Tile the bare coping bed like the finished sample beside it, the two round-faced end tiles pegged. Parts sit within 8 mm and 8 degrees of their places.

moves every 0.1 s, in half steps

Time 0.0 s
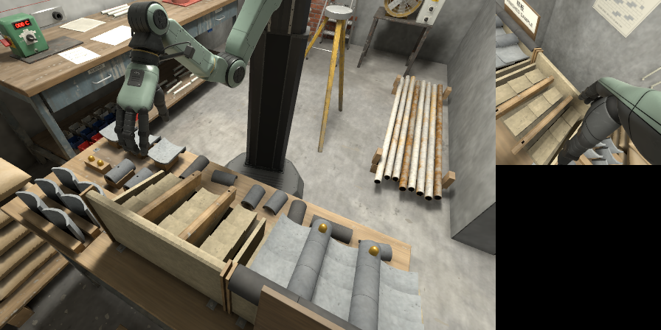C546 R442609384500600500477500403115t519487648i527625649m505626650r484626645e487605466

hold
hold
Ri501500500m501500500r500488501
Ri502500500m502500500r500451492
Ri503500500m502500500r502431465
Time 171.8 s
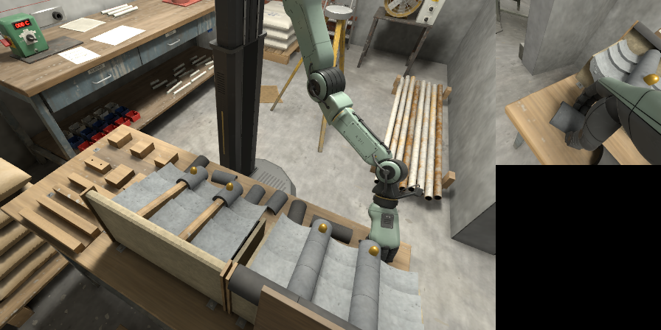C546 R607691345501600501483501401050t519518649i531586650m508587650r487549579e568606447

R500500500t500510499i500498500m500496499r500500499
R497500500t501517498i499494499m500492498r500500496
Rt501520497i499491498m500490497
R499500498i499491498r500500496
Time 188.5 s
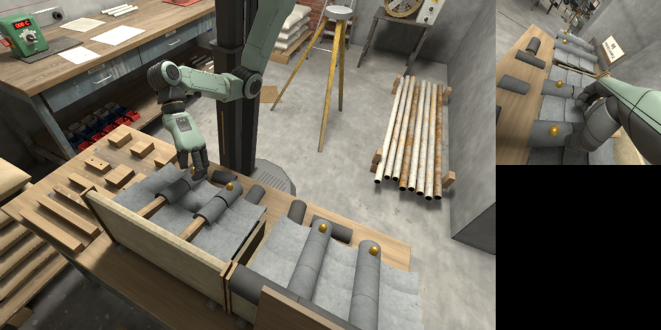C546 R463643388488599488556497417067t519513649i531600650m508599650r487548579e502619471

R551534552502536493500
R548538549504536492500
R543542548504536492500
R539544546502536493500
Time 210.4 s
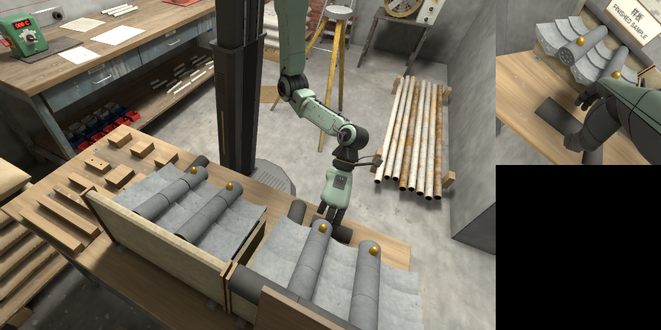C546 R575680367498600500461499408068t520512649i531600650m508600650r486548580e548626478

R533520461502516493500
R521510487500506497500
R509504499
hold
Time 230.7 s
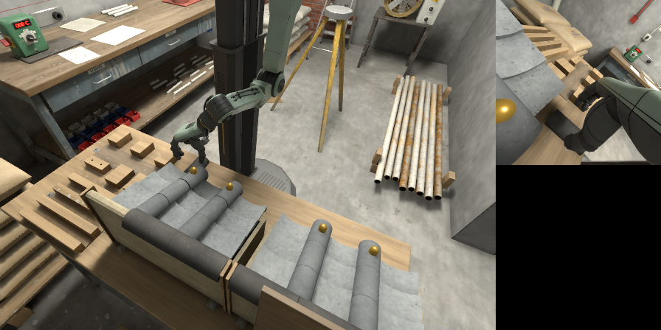C546 R452673426500600499407500537068t519512649i531600650m508600650r486548579e527629491

R501560529502522499500
R501536514500512500500
R499514506
hold
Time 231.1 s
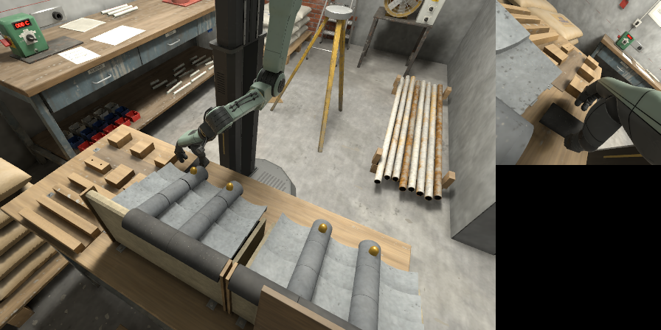C546 R452682430500600499412500547068t519512649i531600650m508600650r486548579e528629492

hold
hold
R503512500500502500500t501505500i500497500m500497500
R503524500t501506500i500495500m500495500
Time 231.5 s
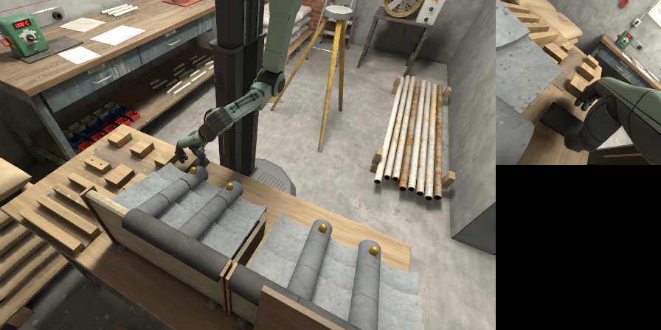C546 R452684430500600500412500548064t519515649i531598650m508598650r486548579e528629492

R501532502i500495500m500495500
R500534500t500504500i500495500m500495500
R500528500t500504500i500495500m500495500
R500518500t500504500i500495500m500495500
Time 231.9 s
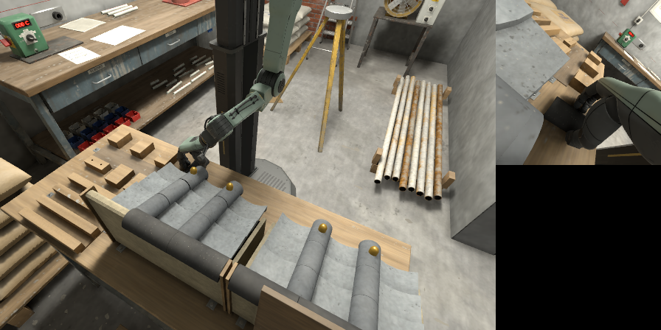C546 R452691430500600500412500548052t520520649i531591650m508591650r486548579e528629492

R500508500t500504500i500495500m500495500
Rt500504500i500495500m500499500
Rt500504499i500498499m500498499
Rt501512498i499495499m500495499r500501497
Rt501519496i499491498m500491497r500500496
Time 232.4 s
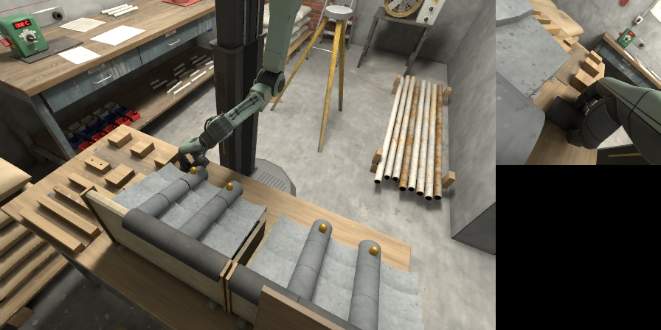C546 R452691430500600500412500548047t520523649i531589650m508589650r486549577e528629492

Rt501519496i499490498
Rt501520496i499489498m500489497r500500497
R500494500r500500497
R500482500500498500500r500500497
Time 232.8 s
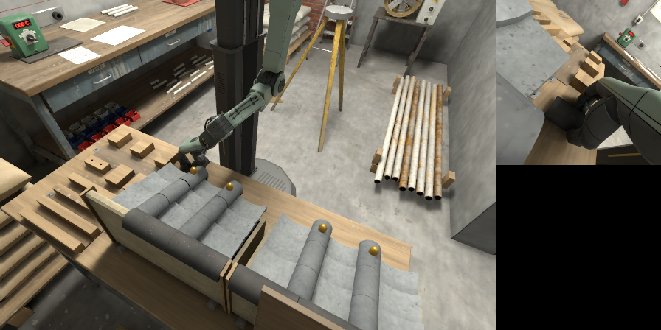C546 R452690430500600500412500547046t520523648i531588650m509588649r486549573e528629492

R500456500500488500500m499490498r500501497
R501432502500478500500
R503410500500472500500t502520496r500501497
R504398499502466499500
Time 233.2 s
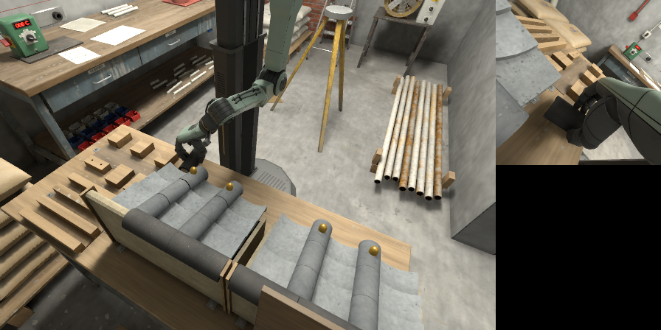C546 R453674430500600500405500531046t520523648i531588650m508588650r486550570e530630496

R503394490502462499500r500501498
R499398481500462500500
R489406461500464500500r500502499
R478416442500464500500
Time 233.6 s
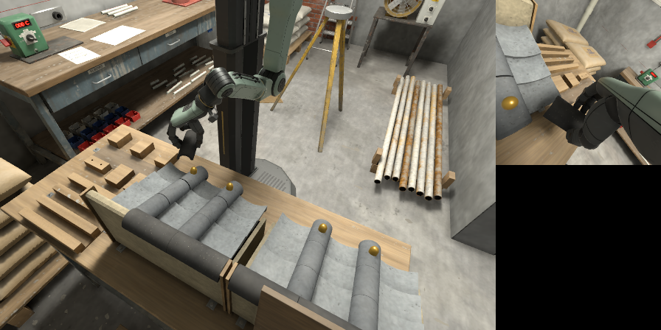C546 R451652424500600500400500503046t520523649i531588650m508588650r486552568e528630494

R468430429502464499500
R461440422502464499500
R457446417499464498500
R459448416497462500500
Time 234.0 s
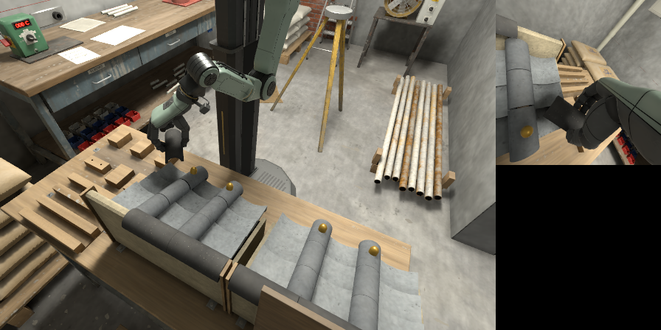C546 R443639407501600501403501475046t520523649i531588650m508588650r486552568e517625479

R459452416498462501500
R458456415498464501500
R457460410497464500500
R457464407497464500500
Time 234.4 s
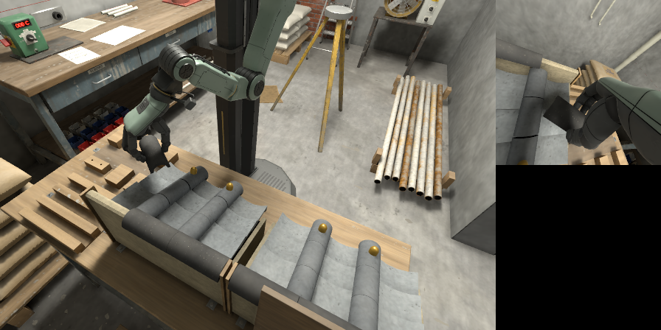C546 R435631390501600501413502451046t520523649i531588650m508588650r486552568e504617466

R458470405497464502500
R458478405497464502500
R459486406497464500500
R462490407497464500500
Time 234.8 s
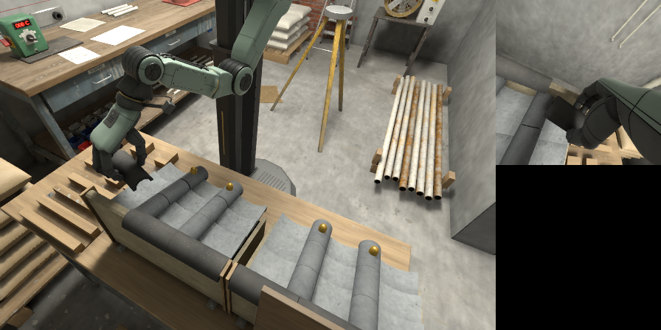C546 R424626366501600502432502426046t520523649i531588650m508588650r486552568e492605453

R466496416497468502500
R470500425497472502500
R474502434496476501500
R479502448497482500500
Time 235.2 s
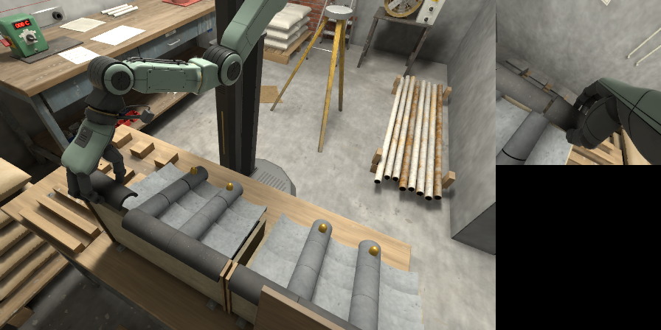C546 R418626350500600501449501414046t520523649i531588650m508588650r486552568e483590443

R487504465497488500500
hold
R500502497
hold
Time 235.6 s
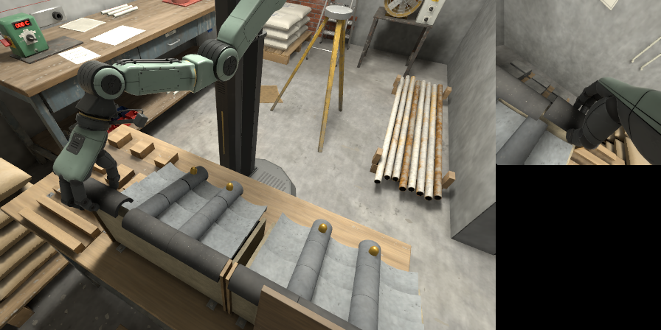C546 R416626347500600500453500412046t520523649i531588650m508588650r486552568e481585440

hold
R503508500500500503500
R502516499
R502522499500500503500
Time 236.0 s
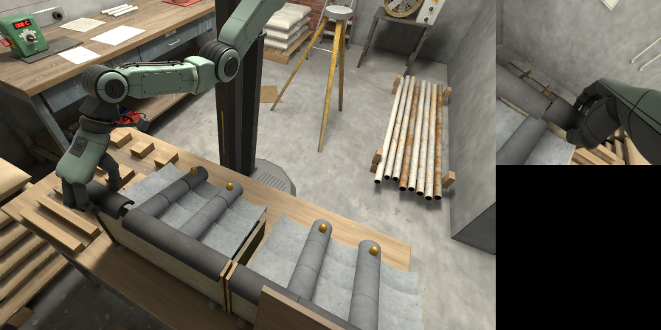C546 R416628346499600500453499412046t520523649i531588650m508588650r486552568e482586440

R502522499
R503524500t500520496m500490497
R501520502
R501516502
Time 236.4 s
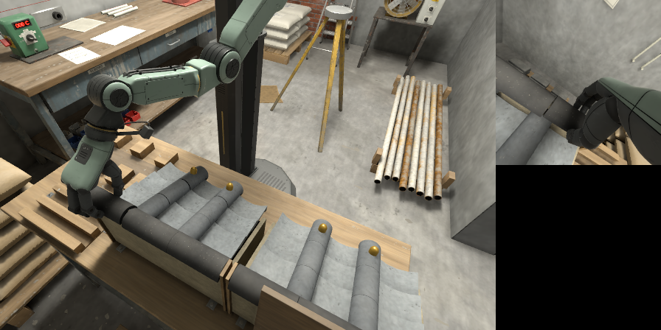C546 R417634346498600500453499412046t519523648i531588650m508588650r486552568e482588441

R500510500
R500504500
hold
hold
R501500502t501510499i500495500m500495499
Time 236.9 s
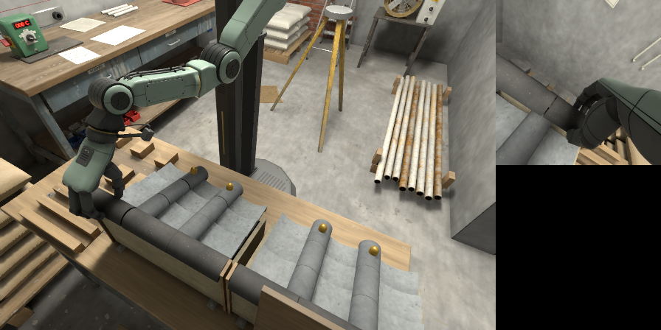C546 R417635346498600500453499412046t519523649i531588650m508588650r486552568e483588441

R501502502t500501500i500499500m500499500
R500502500t500499500i500501500m500501500
hold
Ri500501500m500501500
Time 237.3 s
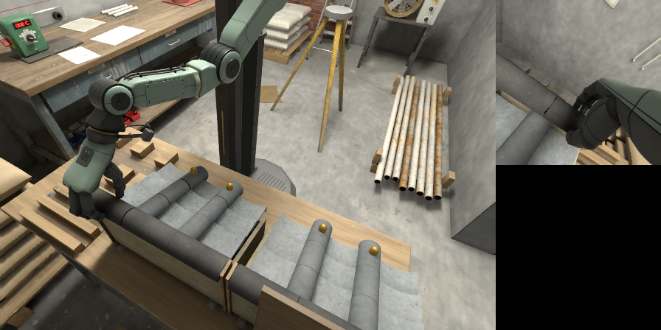C546 R417635346498600500452499412049t519521649i531589650m508590650r486552568e483588441

Rt500499500i500501500m500501500
Rt500496500i500504500m500504500
Rt500496500
Rm500503500r500499502
R501496502t500499500i500502500m500502500r500498506
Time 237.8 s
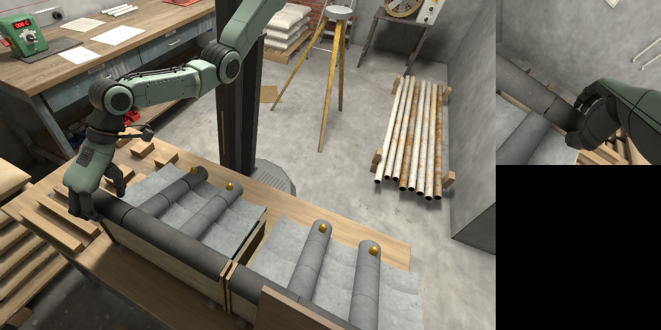C546 R417635346498600500452499412057t519517649i531593650m508594650r486552568e483588441

R501490502t500497500i500505500m500505500r500497508
R500478500t500493500i500508500m500508500r500498508
R501460502t500491500i500510500m500510500r500499505
R505442511t500489500i500510500m500510500r500500503
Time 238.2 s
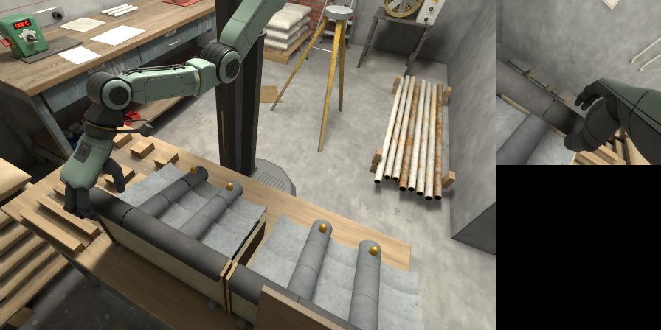C546 R417630347498600500452499412072t519511649i531602650m508602650r486549578e482588441

R514430527t500491500i500509500m500509500
R525428544r500500501
R531432556
R533438562
